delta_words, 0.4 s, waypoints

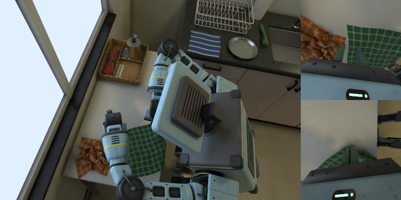R 104 1152 504, -1 100 1, 98 1 -20, 2. L -96 1107 402, 0 100 0, 99 0 17, 34. Base. Camera 1183, 6 87 50, 100 -7 0

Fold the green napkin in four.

R down 1 tipaway 0 open 1 L left 8 down 38 away 45 ccw 5 B500500500
